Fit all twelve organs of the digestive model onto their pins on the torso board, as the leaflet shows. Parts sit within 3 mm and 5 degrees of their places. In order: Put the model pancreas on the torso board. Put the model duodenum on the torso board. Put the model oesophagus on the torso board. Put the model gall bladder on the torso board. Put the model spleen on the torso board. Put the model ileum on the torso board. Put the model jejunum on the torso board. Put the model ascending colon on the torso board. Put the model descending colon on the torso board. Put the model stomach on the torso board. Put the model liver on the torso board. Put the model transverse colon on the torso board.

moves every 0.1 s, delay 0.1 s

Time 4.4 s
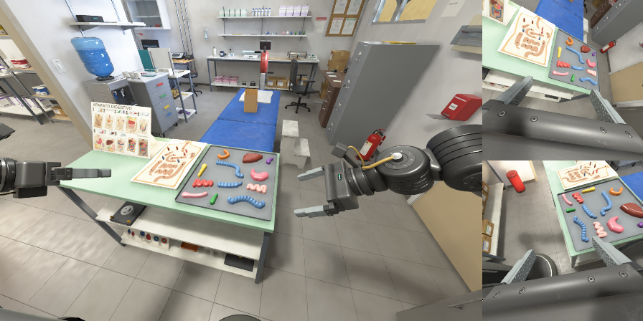C540 R543590322431567527531493595110e644565283 L409575327539563567592471474110e349535227 E508540

hold
R500497500 L500497500
R500490500e500490500 L500490500e500491500
R500482500e500482500 L500482500e500482500
R500477500e500478500 L500477500e500477500
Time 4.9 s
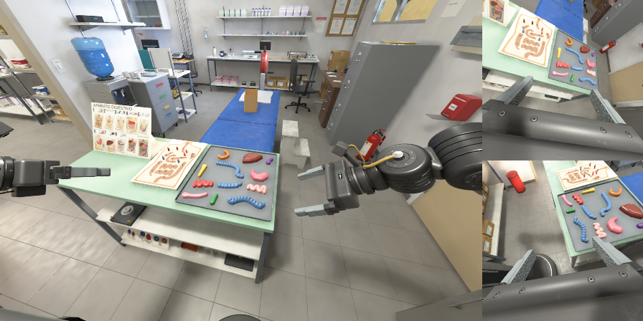C540 R543590322431567527531493595110e644565283 L409574327539563567592471474110e349535227 E508540

R500479499e500479500 L500478499e500478500
R500484499e500483499 L500483499e500482500
R500491500 Le500489500
hold
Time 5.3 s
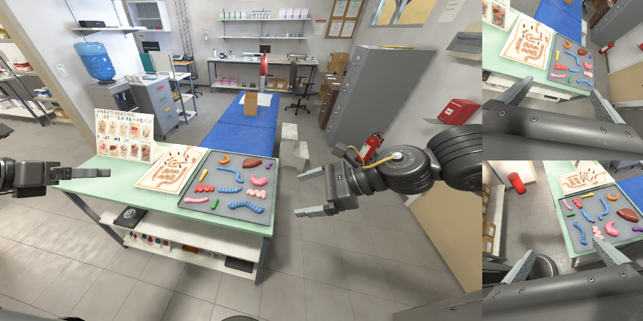C540 R543591322431567527531493595110e644565283 L409575327539563567592471474110e349535227 E508540

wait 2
L500499500
hold
B501500497
B502500490
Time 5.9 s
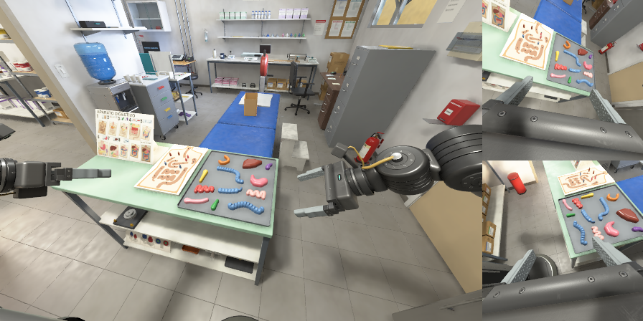C540 R543591322431567527531493595110e644565283 L409575327539563567592471474110e349535227 E508540

B503500482
B505500473
R502501500 L502500501 B506500466
B508500459
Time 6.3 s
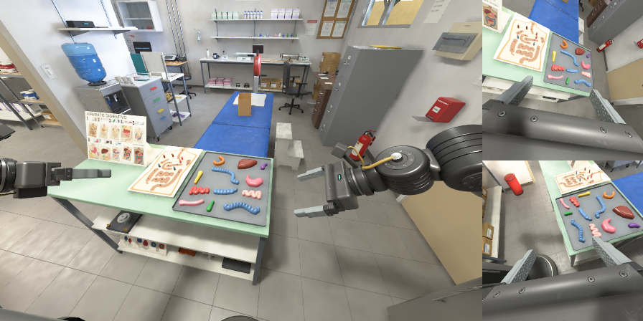C540 R543591322431567527531493595110e645565283 L409575327539563567592471474110e349535227 E508540

R501500500 B509500453
B511499445
R501500500 L501500501 B511499439
B512499434
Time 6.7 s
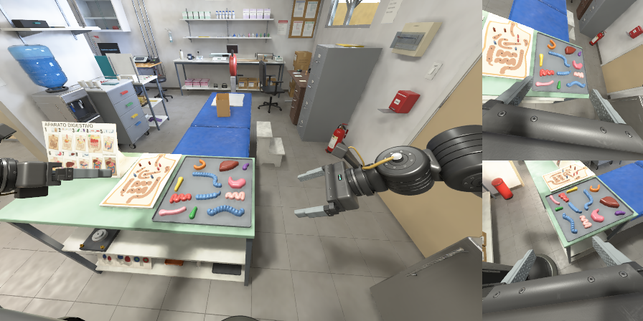C540 R543591322431567527531493595110e645565283 L409575327539563567592471474110e349535227 E508540

B513499430
B515499426
B516499420
B516499418
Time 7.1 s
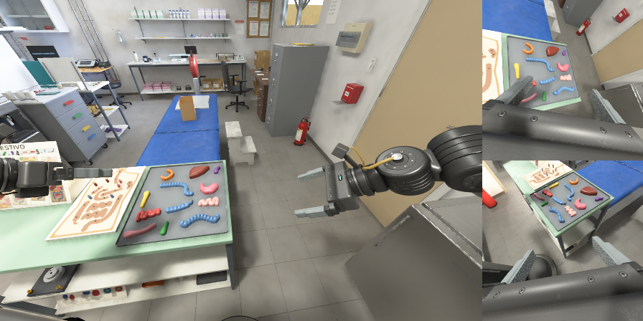C540 R544591322431567527531493595110e645565283 L409575327539563567592471474110e349535228 E508540

B515499417
L501499499 B516499414
B517498412
B516499415
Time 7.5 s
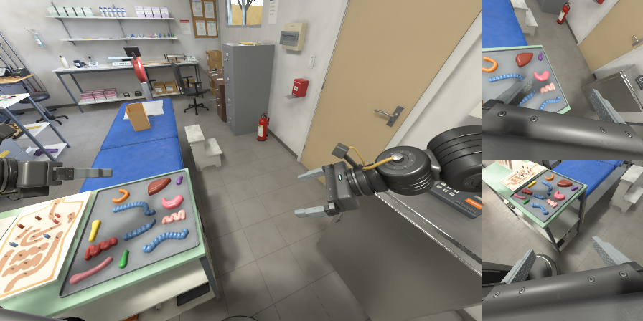C540 R544591322431567527531493595110e645565283 L409575327539563567592471474110e349535228 E508540

R501500500 B516498415
B516498416
B516499418
B515499423
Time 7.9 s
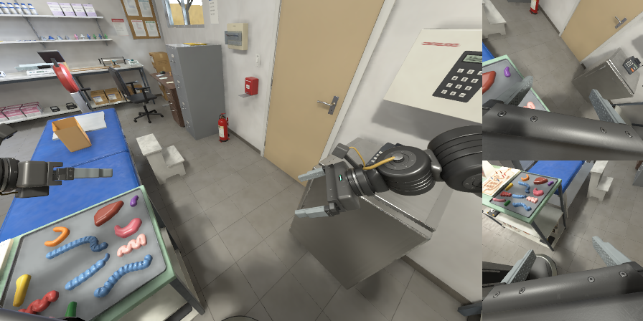C540 R544591322431567527531493595110e645565282 L410575327539563567592471474110e349535228 E508540

B515499424
B513499428
B512499433
B512499439
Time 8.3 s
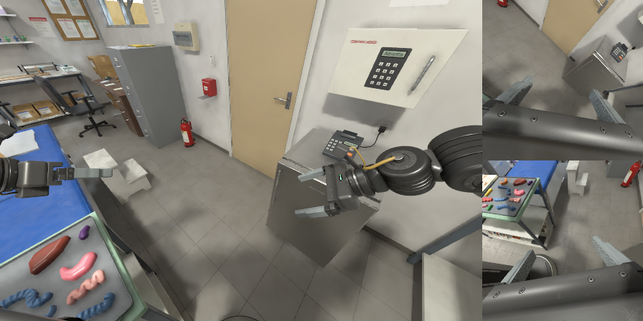C540 R544591322431567527531493595110e645565282 L409575327539563567592471474110e349535228 E508540

B511499445
R499500500 B509499450
B508499458
L499499498 B507499466
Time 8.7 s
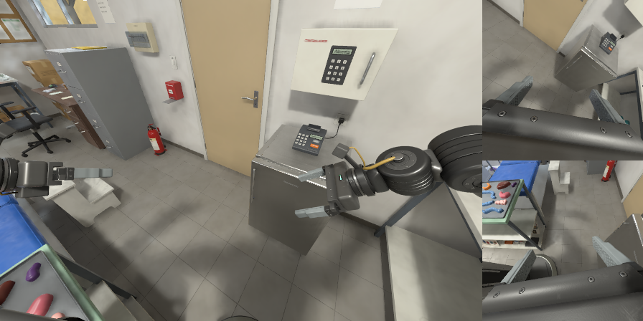C540 R544591322431567527531493595110e645565282 L409575327539563567592471474110e349535228 E508540

B505499473
R499499500 L499500499 B503499481
L499500499 B502499488
B500499496
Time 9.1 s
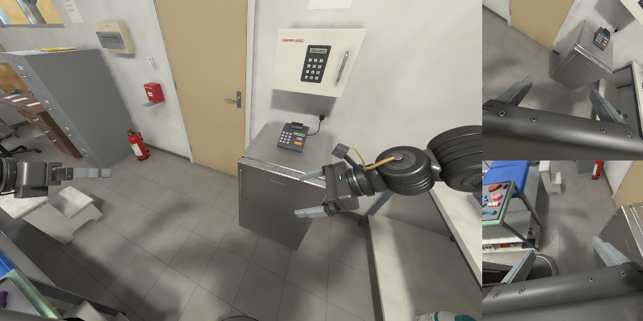C540 R543591322431567527531493595110e644565283 L409575327539563567592471474110e349535227 E508540

R499500500 L499500499 B495499502
B487499509
B478499513
B469499516
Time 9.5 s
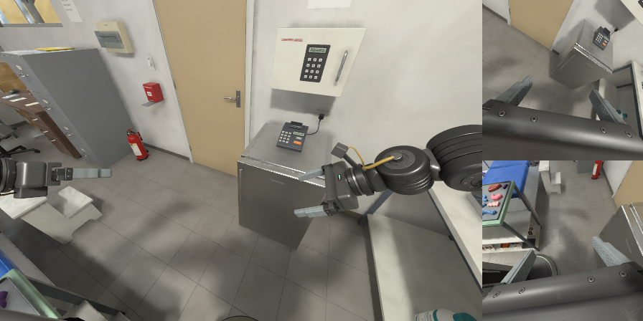C540 R543591322431567527531493595110e644565282 L409575326539563567592471474110e349535226 E508540

B461499519
R500499497 B454499524
L500499498 B447499529
B441498534
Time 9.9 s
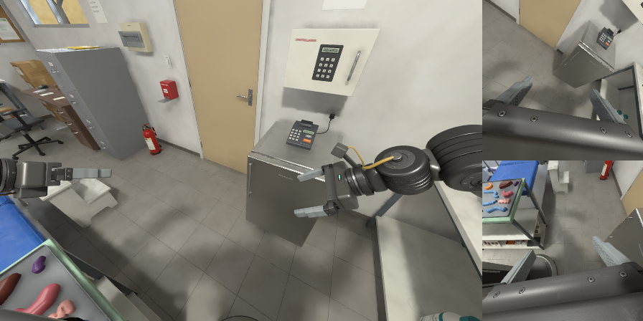C540 R543591322431567527531493595110e644565283 L409575327539563567592471474110e349535227 E508540

R499499498 L499499497 B437498538
B434498540
B429497542
B427497545
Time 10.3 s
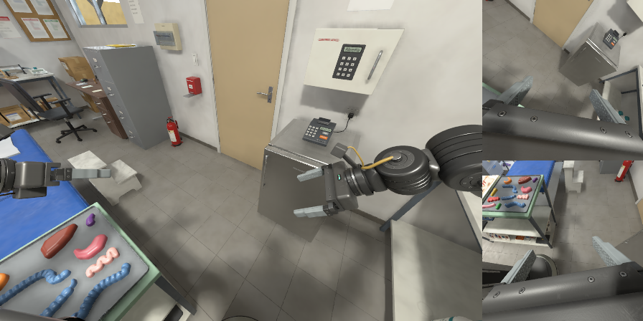C540 R543591322431567527531493595110e645565283 L409575327539563567592471474110e350535227 E508540

B427497545
R500499498 L500499498 B428497543
B428497544
B432498541
